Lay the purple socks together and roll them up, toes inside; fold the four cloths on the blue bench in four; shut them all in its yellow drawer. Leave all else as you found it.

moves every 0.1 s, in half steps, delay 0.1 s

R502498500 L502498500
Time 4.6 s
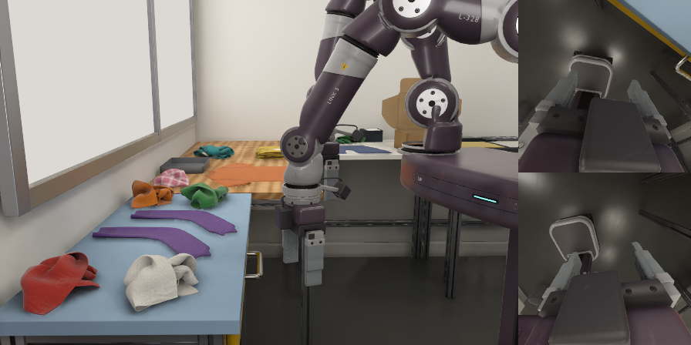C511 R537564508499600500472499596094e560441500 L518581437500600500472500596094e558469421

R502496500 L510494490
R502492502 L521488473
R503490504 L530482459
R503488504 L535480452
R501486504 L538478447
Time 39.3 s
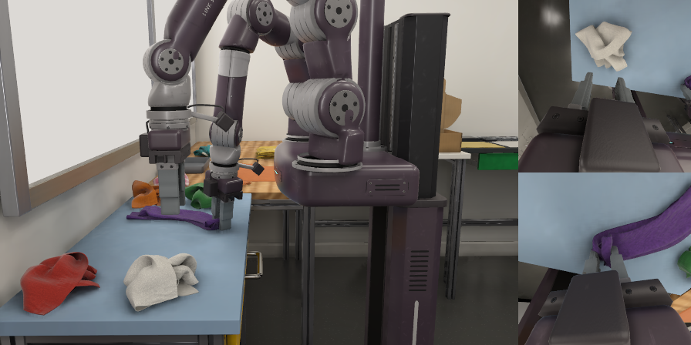C511 R476582506491599513442485580023e497459513 L464548425500600500502500600043e505437441

R496500506
R498500504500500502494
hold
R502498502500500500496
hold
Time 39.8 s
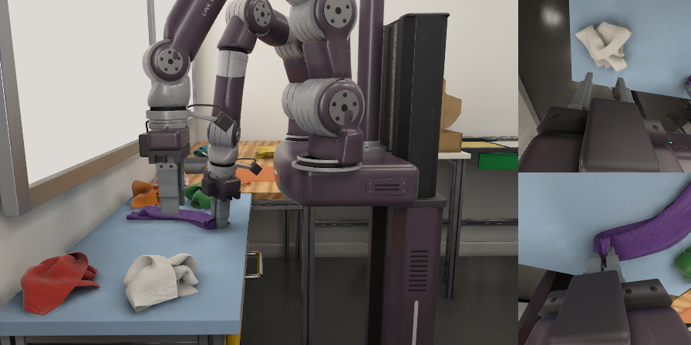C511 R475582507491599513442484580008e496459514 L464548425500600500502500600043e505437441

R502500502500500500497
hold
hold
hold
R500500500e506504504 Le500498500
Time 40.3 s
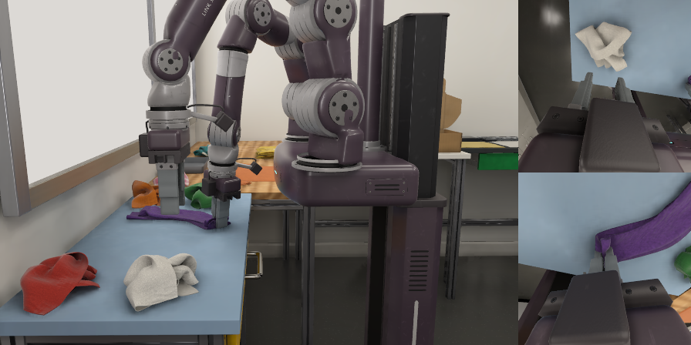C511 R475582507491599513442484580007e496459514 L464548425500600500502500600043e505437441

Re508506506
R502498502496500496500
R502492502490500492500
R502488502484500488500
R502486504480500484500e466478521
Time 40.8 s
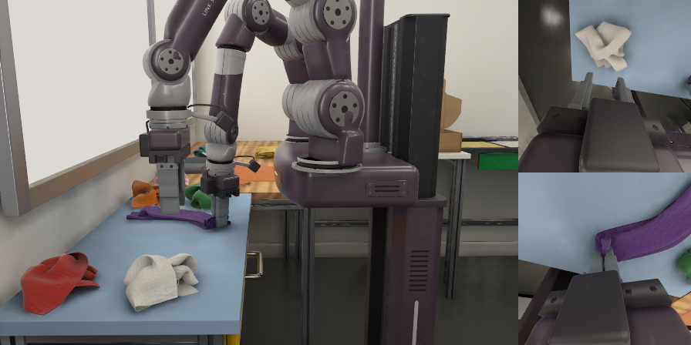C511 R475581507496600506441493581007e494457516 L464548425500600500502500600043e505437441

R500486504480500484500e474486532
R498486504476500484500e483492540
R500486502474500482500
R498486502472500480500
R498488504472500480500
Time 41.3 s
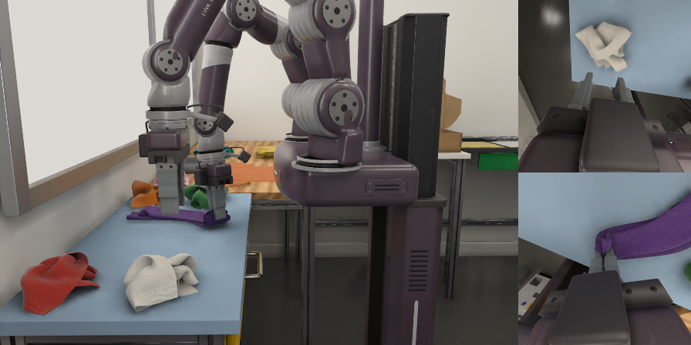C511 R474577508512598484443520579007e489456527 L464548425500600500502500600043e505437441

R496490506472500480500
R494490508474500480500
R494492510474500480500
R494492510472500482500
R492498512472502482500
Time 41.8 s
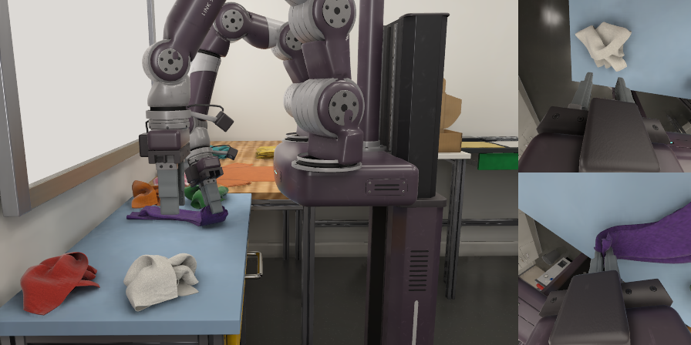C511 R472575510529587460449549570007e483461538 L464548425500600500502500600043e505437441

R492504514474500480500
R492508516474500480500
R490506514476500482500e453544537 Le500502500
R490504512480500486500e440528529 Le500504500
R496504508486500490500
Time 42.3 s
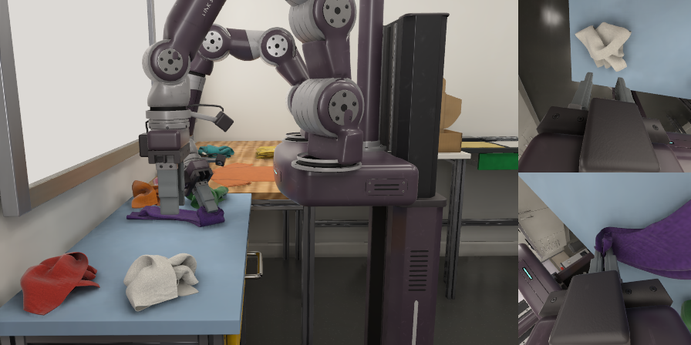C511 R469576514542570442459572556007e469472548 L464548425500600500502500600043e505437441

R502504504
hold
hold
Re482498502
hold
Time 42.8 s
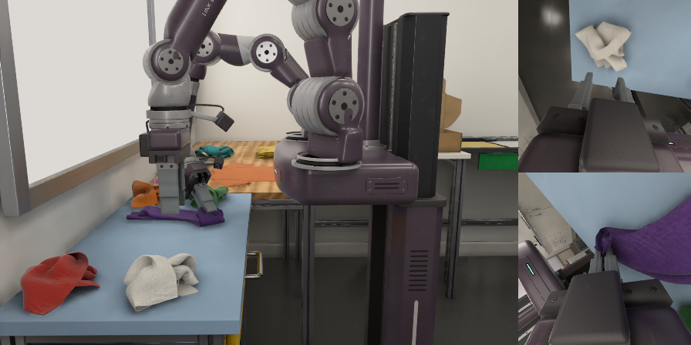C511 R469577515544567440460574554007e467473549 L464548425500600500502500600043e505437441

hold
R498504504e484502504 Le500502500
R496506508e482508508
R498506508e492508506
Re498504502
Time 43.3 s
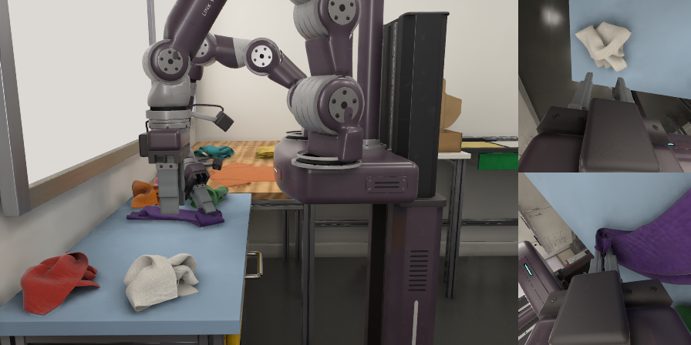C511 R468578516544567440460574554007e464474550 L464548425500600500502500600043e505437441

R502498500
hold
hold
hold
R502496500500500500515
R504492498
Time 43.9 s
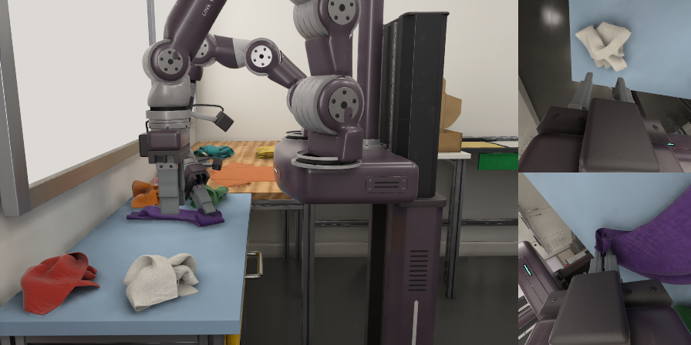C511 R468578516544567440460574554022e464473550 L464548425500600500502500600043e505437441

R504492498
R504494498
hold
hold
hold
R490490512
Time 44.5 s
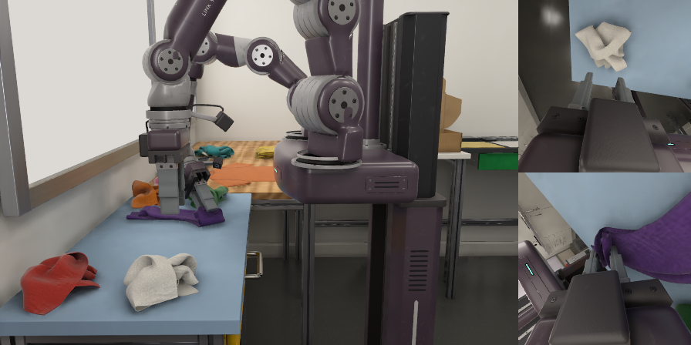C511 R469577515544567440460574554022e465472549 L464548425500600500502500600043e505437441

R484484522
R492488516
hold
R502498500
hold
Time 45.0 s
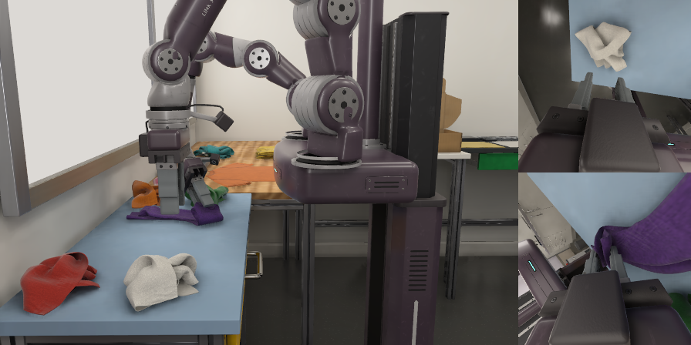C511 R467575518544567440460574554022e464471552 L464548425500600500502500600043e505437441

hold
R502498500500500500514
hold
hold
hold
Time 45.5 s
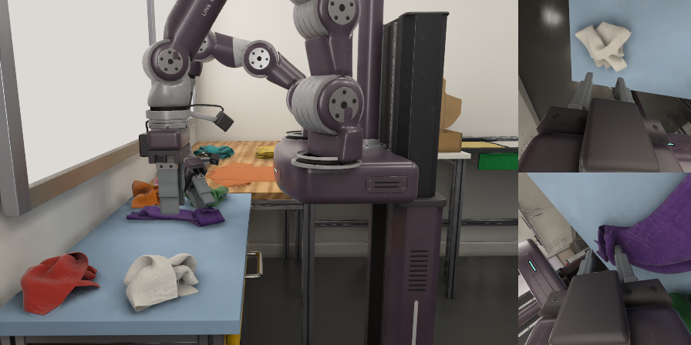C511 R467575518544567440460574555036e464471552 L464548425500600500502500600043e505437441

hold
R500500502504500504500
R498500506512500510500
R492496514518500514500
R486492520522500516500
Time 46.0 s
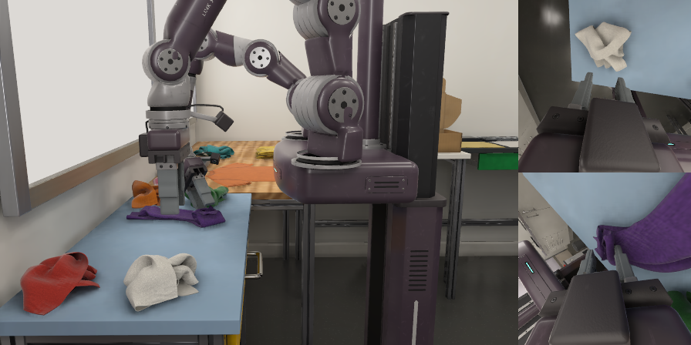C511 R466575519540573445457569559036e466467550 L464548425500600500502500600043e505437441

R486488522524500518500
R488482518526498520500
R492476514526498520500
R496474508524500518500
R502476500524500518500
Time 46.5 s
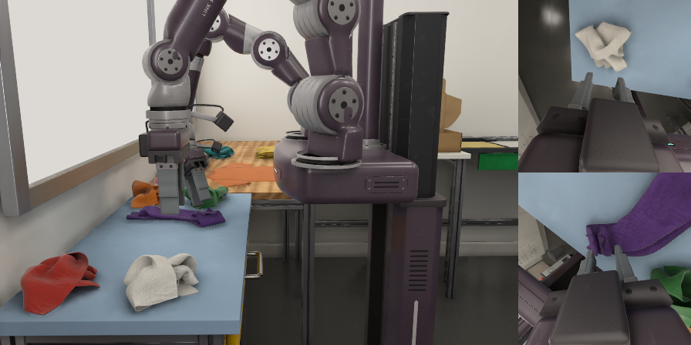C511 R463570524526589463447545572036e475454545 L464548425500600500502500600043e505437441

R510482492526500518500
R514486486526500518500
R516488482526498518500
R516488482526498518500
R516490484526500518500
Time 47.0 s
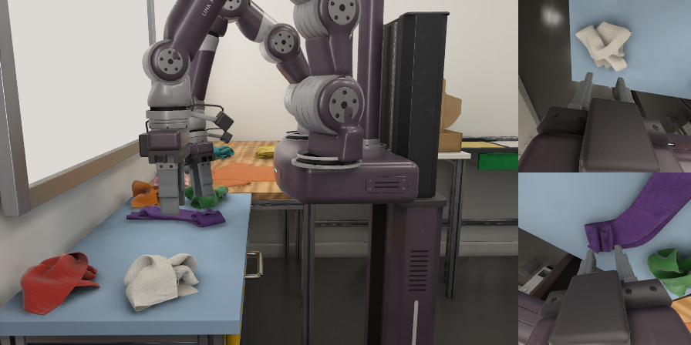C511 R465566520510599486442517579036e486445534 L464548425500600500502500600043e505437441

R514492486520500514500
R510492490512500510500
R506494496506500506500
R502498498
hold
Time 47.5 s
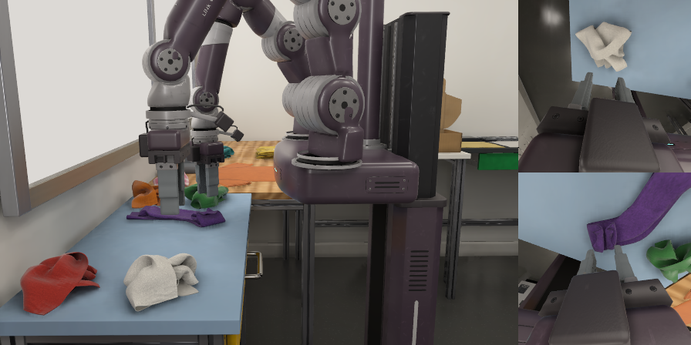C511 R467565517500600500441500581036e491443528 L464548425500600500502500600043e505437441

hold
R504502502508500504500
R506506498514498510500
R508510492518498516500
R508512492522498518500
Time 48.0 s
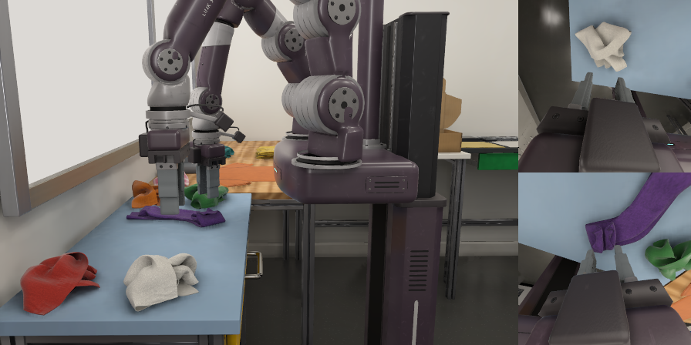C511 R468566516496600507440492580036e493444523 L464548425500600500502500600043e505437441

R508514492524498520500
R506514492524498520500
R506512492522498520500
R506512492522496520500
R506516492522496520500
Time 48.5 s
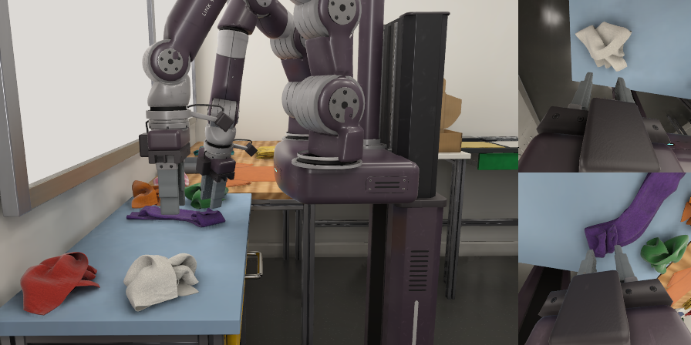C511 R470570514478593528442464574036e499451511 L464548425500600500502500600043e505437441

R504518494522498518500
R502524500e499534460
R500530504504500504500e488528476
R500520504
hold
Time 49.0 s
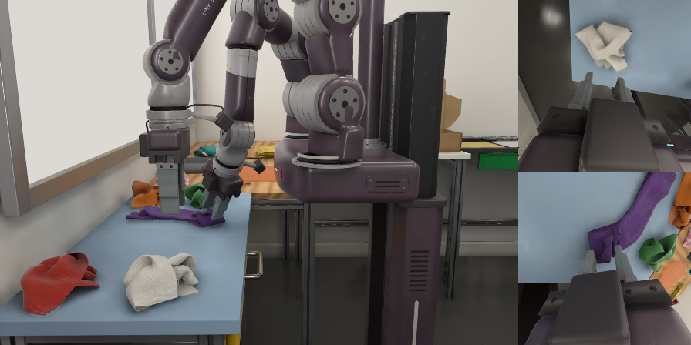C511 R470577513469586540446449567036e499460502 L464548425500600500502500600043e505437441

hold
hold
R500500502
R500504502
R500506502
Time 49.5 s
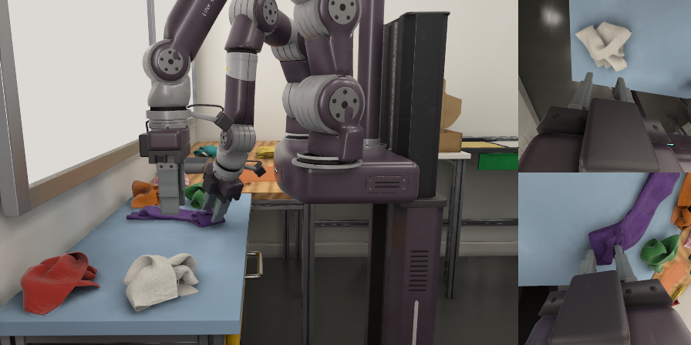C511 R470577513468586539446449567036e499460502 L464548425500600500502500600043e505437441

R500508500
R502510500
R502510500
R502508502
R500506502
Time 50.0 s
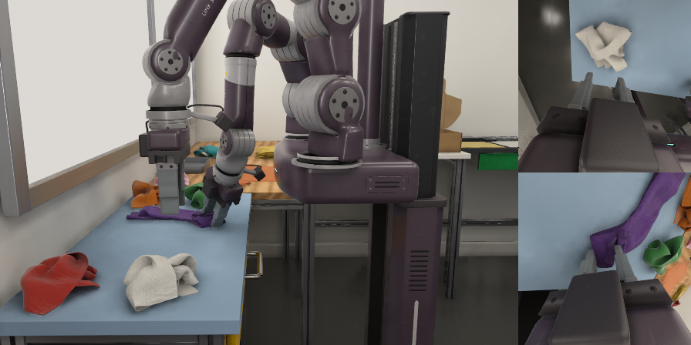C511 R470580512468586539446449567035e498462501 L464548425500600500502500600043e505437441

R500498502
hold
hold
R502500502
hold
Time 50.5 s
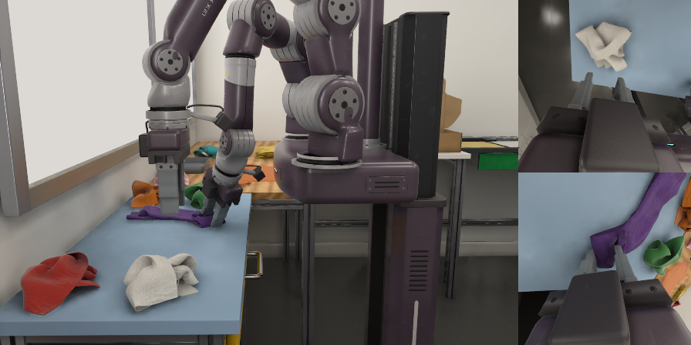C511 R470580512468586539446450567036e498462501 L464548425500600500502500600043e505437441

hold
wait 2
R500500506500500500494
R498502508
R498502506500500500494
R498502506
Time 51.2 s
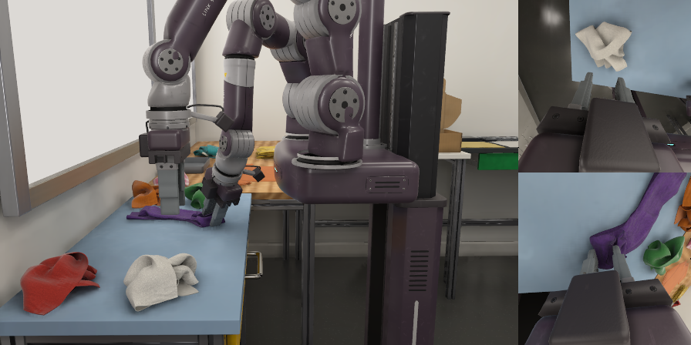C511 R469580513469586539446450567024e497463502 L464548425500600500502500600043e505437441

R496502506500498500494
R496502508
R496502508500500500494
R498502506
R500502504498500500496
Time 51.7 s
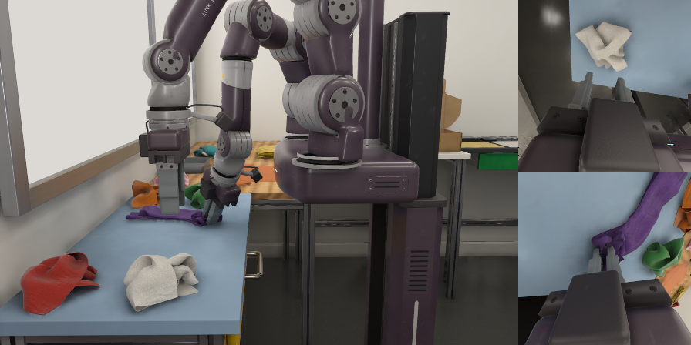C511 R468581515468586539446449567012e496463503 L464548425500600500502500600043e505437441

R500500502
R500498502500500500497
hold
hold
R504498498494502496500
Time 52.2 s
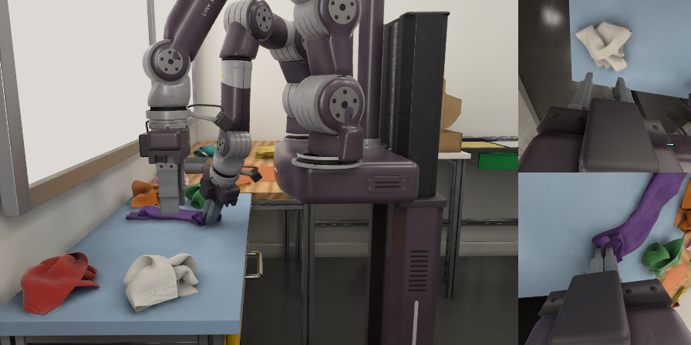C511 R468581515468586539446450567006e496463503 L464548425500600500502500600043e505437441

R508494496488502492500
R508490494484504488500
R508488494480504484500
R508490494482504486500
R506492494488502490500
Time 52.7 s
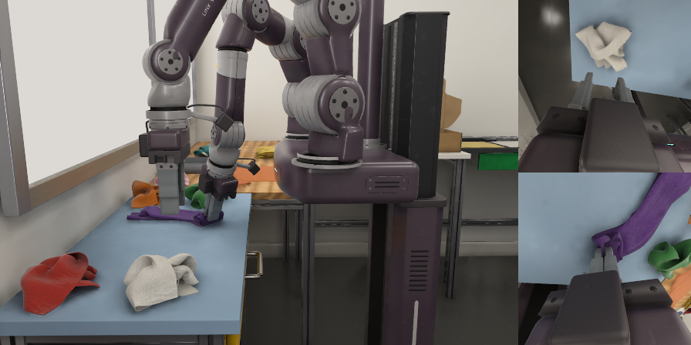C511 R469579513479594527443466575006e494457509 L464548425500600500502500600043e505437441

hold
hold
hold
R504498492496508498500
R508498482492518496500
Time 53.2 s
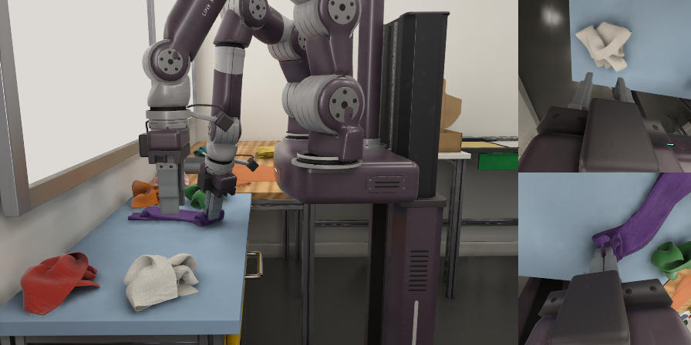C511 R470578511482595524444470577006e493456509 L464548425500600500502500600043e505437441

R512498472490524494500
R511498466490528494500
R509500462488532494500
R505500460488532496500
R499498460488532496500
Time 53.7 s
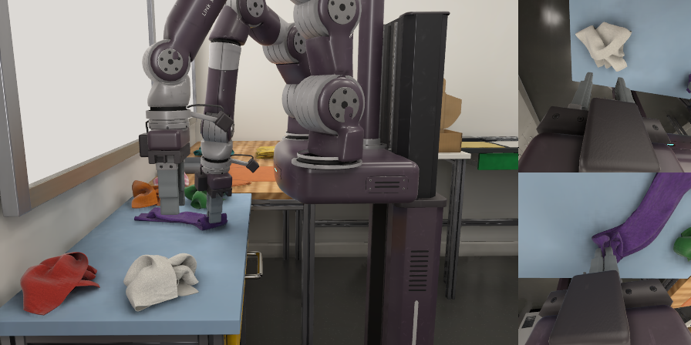C511 R472578502492598518466480592006e492455506 L464548425500600500502500600043e505437441

R497498460488532496500
R495500460488532498500
R491500458488532498500
R489498458488528498500
R485498458488526500500
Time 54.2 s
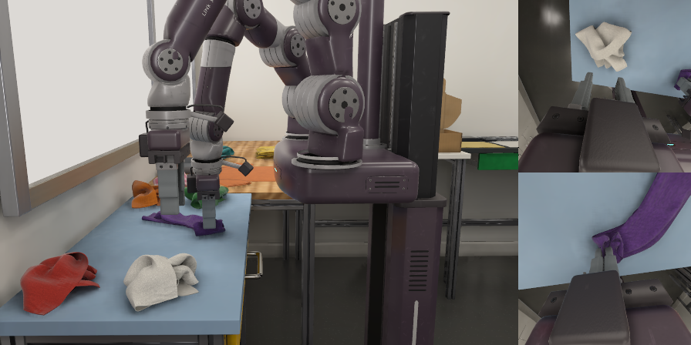C511 R470578490499600509494491599006e490457504 L464548425500600500502500600043e505437441

R483498456490524500500
R481498456492522500500
R479498456492520500500
R477496458492520502500
R484498468494516502500
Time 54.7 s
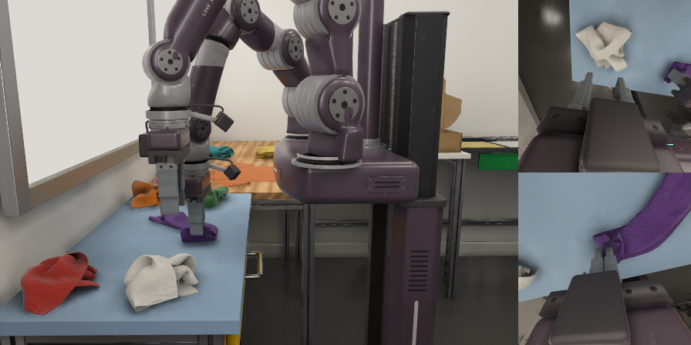C511 R464578478500600502514498599006e489460501 L464548425500600500502500600043e505437441

R490498478494510502500
R496498490496506500500
hold
hold
R502498502
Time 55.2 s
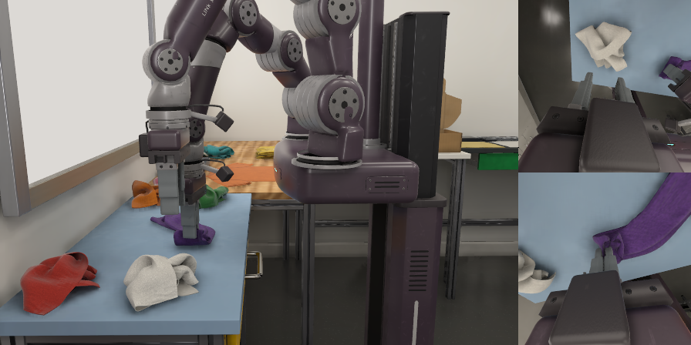C511 R463577475500600500520500598006e488461501 L464548425500600500502500600043e505437441

hold
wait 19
R502492502492498502500
R504486504482496504500
R504480508474494504500
R504476510468492504500
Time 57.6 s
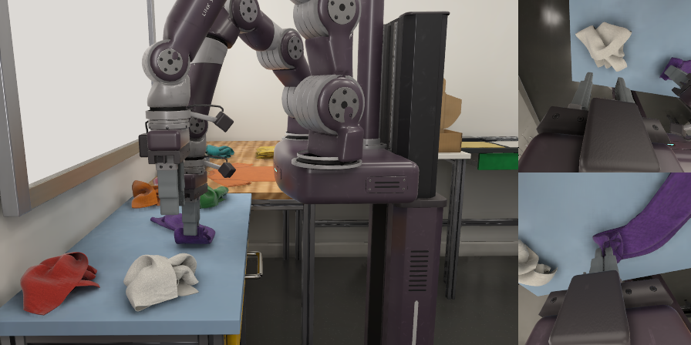C511 R463575475498599488516512598006e489457505 L464548425500600500502500600043e505437441

R502476514466492505500
R502480516468492504500
R502486520468494502500e517508562 Le500498500
R504492524466494503500
R504494524464494505500
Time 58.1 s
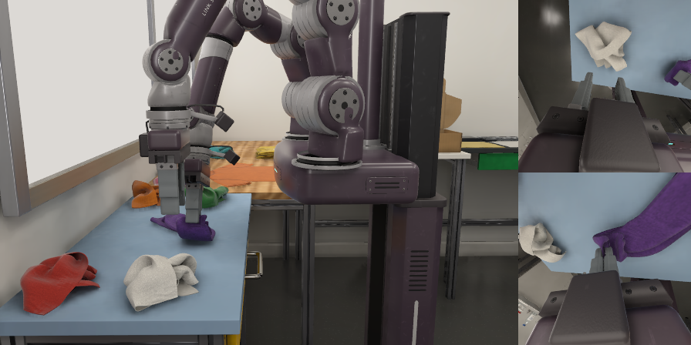C511 R463571480496591458509542590006e493457521 L464548425500600500502500600043e505437441

R504494524464496505500
R504498526466496503500
R504504528466496503500
R504514528464496503500
R502518528466498503500
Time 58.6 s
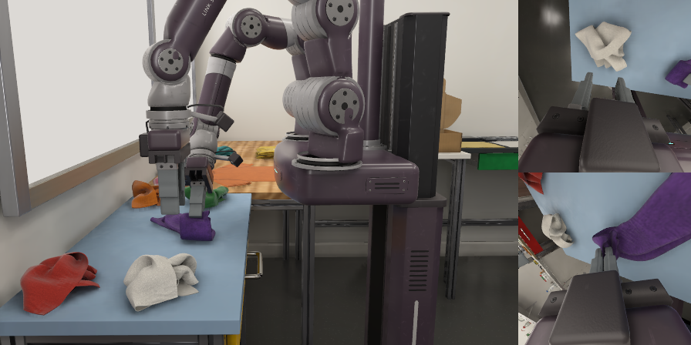C511 R464571487496572431504569572005e492466535 L464548425500600500502500600043e505437441

R502516524474500502500
R504512516482500502500
R504506508
R502500504498500500500
hold
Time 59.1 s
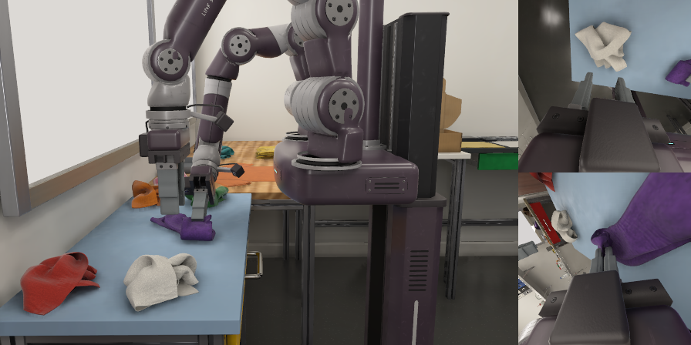C511 R464574491495562421503579562005e489474540 L464548425500600500502500600043e505437441

hold
R502504504
R502510510
R502512512
R502512510
R502506506
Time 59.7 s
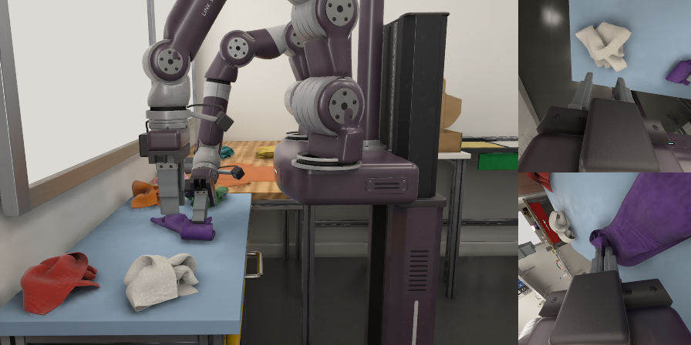C511 R464577493496562421503579562005e488476542 L464548425500600500502500600043e505437441

hold
hold
hold
R502496500500500500521
R502492500504500500500
R502490500
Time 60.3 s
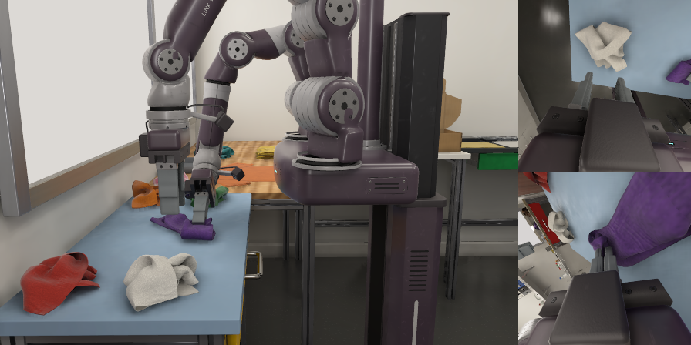C511 R464577493495562422503578562027e488475541 L464548425500600500502500600043e505437441

R502492498504498498500
hold
R500498500500500500500
hold
hold
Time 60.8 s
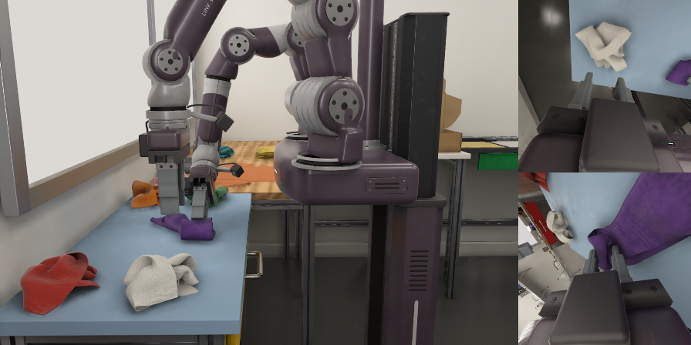C511 R464576493496564423503577564026e488474541 L464548425500600500502500600043e505437441

hold
R502492516506500500508
R502486528512500500500
R502480532520498500500
R502474528528496500500
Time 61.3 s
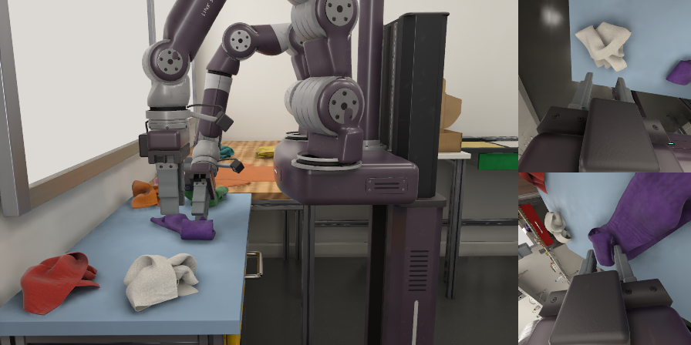C511 R464573498497570429503571570034e491468542 L464548425500600500502500600043e505437441

R502472520534494499500
R502474510536494499500
R502480498536494499500
R502484488534494499500
R502486486534494499500
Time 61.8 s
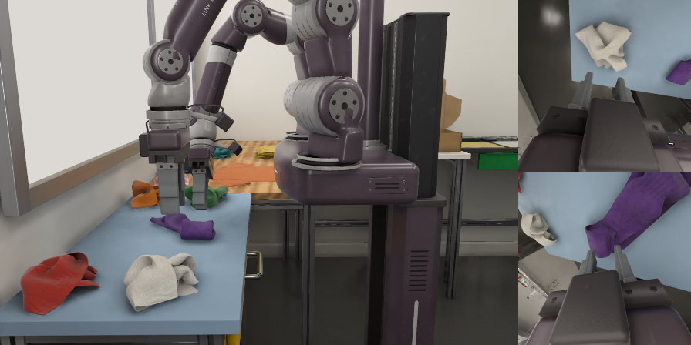C511 R464568500499588452500548588034e495457537 L464548425500600500502500600043e505437441

R502486486536496499500
R502486484536496501500
R502488484534496501500
R502488484532496502500
R502488486532496502500
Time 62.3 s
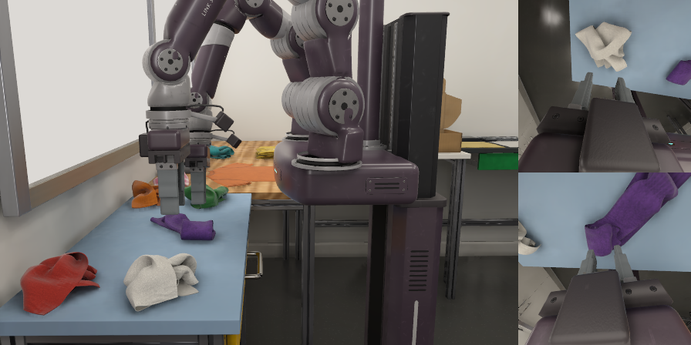C511 R465564494500599485496515599034e494447522 L464548425500600500502500600043e505437441

R502490490526498500500
R500492494518500502500
R500496500510500502500
hold
hold
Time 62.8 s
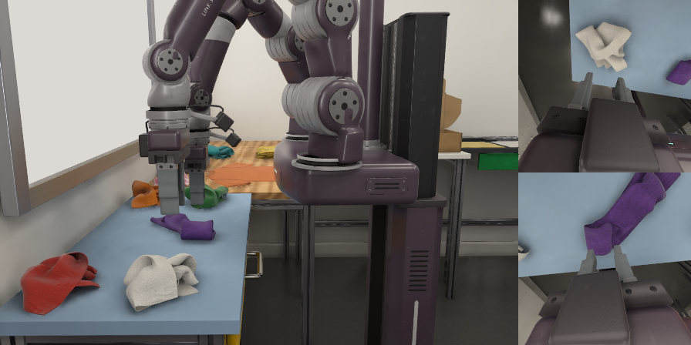C511 R464563493500600500495500600034e495447516 L464548425500600500502500600043e505437441

hold
R500504496508502500515
R500510490516504500500
R502514486524506500500
R502518484530508500500
R500520482532508500500
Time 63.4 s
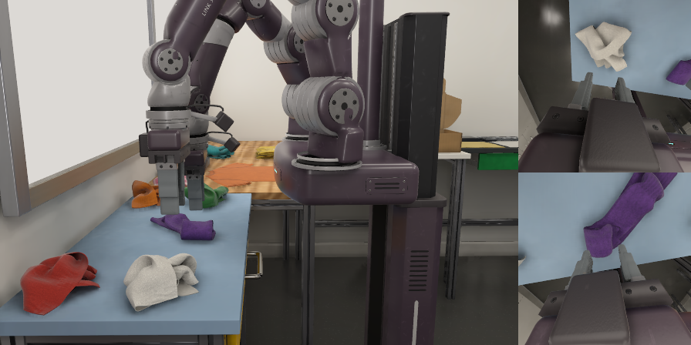C511 R464565490501599514499486599049e493453507 L464548425500600500502500600043e505437441

R500520482532508500500
R500524484530508502500
R500528488528506502500
R500532496516504502500
R502534502
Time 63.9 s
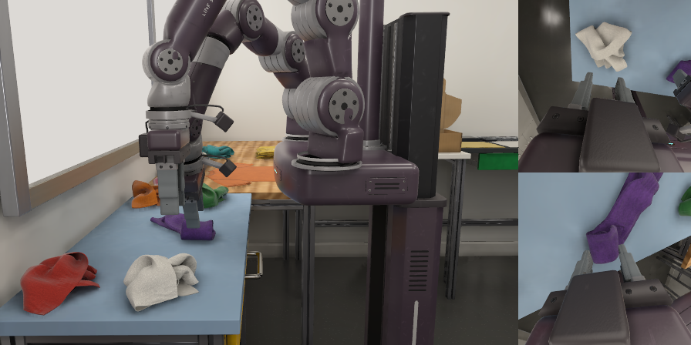C511 R464571486503592540505460592049e491465496 L464548425500600500502500600043e505437441

R504522506500500500500
R502506504
hold
hold
hold
R502504502
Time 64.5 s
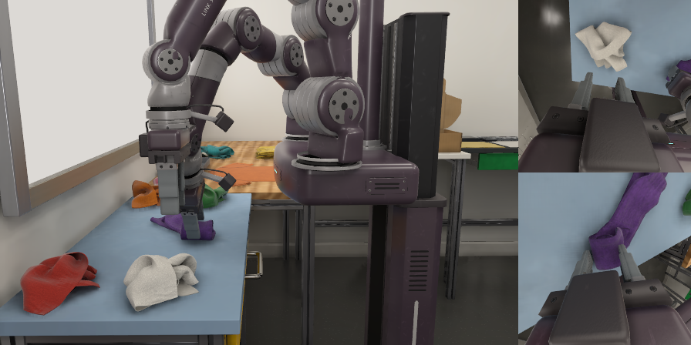C511 R464576486503591542506458590049e489469494 L464548425500600500502500600043e505437441

R502508502
R502510502
R502510500
R502510500
R502508502
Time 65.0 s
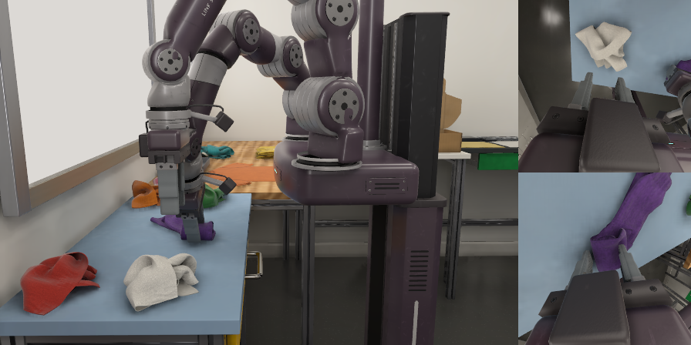C511 R464579486503591542506458590049e489471493 L464548425500600500502500600043e505437441

R502498502
hold
hold
hold
hold
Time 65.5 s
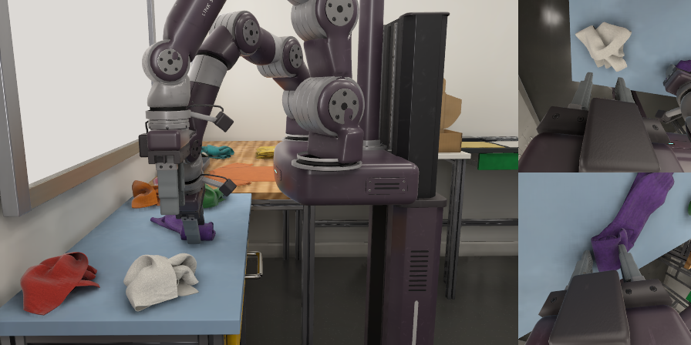C511 R464579486503591542506458591049e489471493 L464548425500600500502500600043e505437441

hold
R502500506500500500494
R502500510
R502502512
R502502512500500500494
R502502514
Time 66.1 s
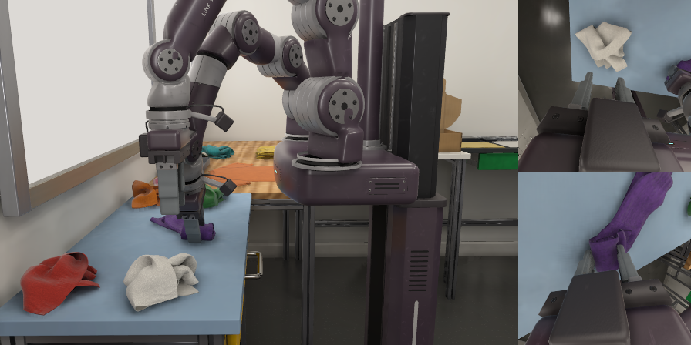C511 R464580487503591542506458591038e489471494 L464548425500600500502500600043e505437441

R502502512500500500494
R502502512
R502500510500500500494
R502500508
R502500504500500500494
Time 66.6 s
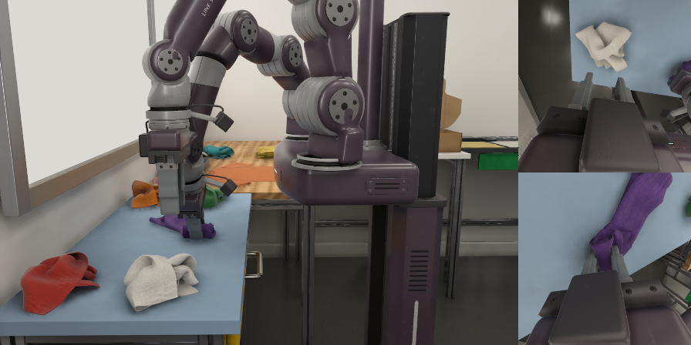C511 R464580490503591542506458590026e488471495 L464548425500600500502500600043e505437441

hold
R502498502500500500494
hold
R502500502498500502494
hold
